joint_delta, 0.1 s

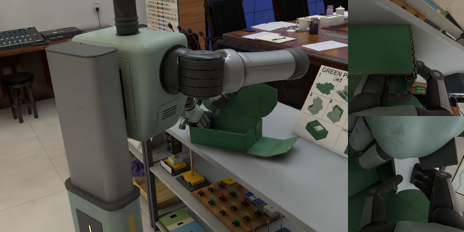R joints 84 18 -107 83 -24 19 63, 553 148 106, -4 78 -63, -14 62 77, 24, tips 0 -16 141, 23 26 147, 0 26 147, -23 26 146. L joints 89 31 -115 117 -64 -39 85, 507 127 33, 45 1 -89, -4 100 -1, 4, tips 0 16 144, 23 -7 146, 0 -6 145, -23 -3 143. Torso joints 733. Base. Camera -689 -826 738, 68 62 -38, 65 -75 -7

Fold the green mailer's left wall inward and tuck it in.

R476492490475507507486548t500452503i500500500m500500500r500500500 L501500501500502501497496t500476488i500513494m500513494r500515491 T498 B500500500
